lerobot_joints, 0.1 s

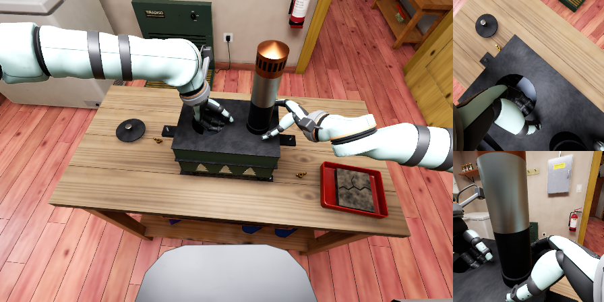R joints 51 70 -64 129 28 -42 134, 455 -100 191, 11 75 -65, 99 -10 6, 74, tips 12 -4 104, 20 82 105, 5 83 105. L joints 93 44 -90 99 119 -67 172, 464 -4 176, -8 -81 -58, -6 -58 81, 19, tips 13 -24 104, 20 -55 105, 5 -56 105. Torso joints 270. Base. Camera 118 -1 602, 52 0 -85, -1 -100 0
{"right_j1.pos": 50.8, "right_j2.pos": 69.7, "right_j3.pos": -64.0, "right_j4.pos": 129.2, "right_j5.pos": 27.6, "right_j6.pos": -42.1, "right_j7.pos": 133.7, "right_grip.pos": 92, "right_thumb_x.pos": 12.4, "right_thumb_y.pos": -4.0, "right_thumb_z.pos": 104.1, "right_index_x.pos": 20.0, "right_index_y.pos": 82.1, "right_index_z.pos": 105.3, "right_middle_x.pos": 5.4, "right_middle_y.pos": 82.7, "right_middle_z.pos": 105.5, "left_j1.pos": 92.8, "left_j2.pos": 44.2, "left_j3.pos": -90.0, "left_j4.pos": 98.5, "left_j5.pos": 118.6, "left_j6.pos": -66.8, "left_j7.pos": 171.8, "left_grip.pos": 23, "left_thumb_x.pos": 12.9, "left_thumb_y.pos": -23.9, "left_thumb_z.pos": 104.4, "left_index_x.pos": 20.1, "left_index_y.pos": -55.0, "left_index_z.pos": 105.1, "left_middle_x.pos": 5.3, "left_middle_y.pos": -55.6, "left_middle_z.pos": 105.1, "t1.pos": 269.5, "forward.pos": 0.0, "left.pos": 0.0, "turn_left.pos": 0.0}

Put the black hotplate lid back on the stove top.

{"right_j1.pos": 47.0, "right_j2.pos": 73.8, "right_j3.pos": -60.6, "right_j4.pos": 130.2, "right_j5.pos": 23.8, "right_j6.pos": -36.0, "right_j7.pos": 134.1, "right_grip.pos": 92, "right_thumb_x.pos": 12.7, "right_thumb_y.pos": -4.2, "right_thumb_z.pos": 104.0, "right_index_x.pos": 20.1, "right_index_y.pos": 82.4, "right_index_z.pos": 105.3, "right_middle_x.pos": 5.5, "right_middle_y.pos": 82.6, "right_middle_z.pos": 106.0, "left_j1.pos": 93.7, "left_j2.pos": 46.7, "left_j3.pos": -89.5, "left_j4.pos": 99.6, "left_j5.pos": 121.1, "left_j6.pos": -68.5, "left_j7.pos": 170.6, "left_grip.pos": 24, "left_thumb_x.pos": 12.9, "left_thumb_y.pos": -23.5, "left_thumb_z.pos": 104.3, "left_index_x.pos": 19.8, "left_index_y.pos": -54.7, "left_index_z.pos": 105.2, "left_middle_x.pos": 6.0, "left_middle_y.pos": -55.3, "left_middle_z.pos": 105.4, "t1.pos": 269.6, "forward.pos": 0.0, "left.pos": -0.1, "turn_left.pos": 0.0}
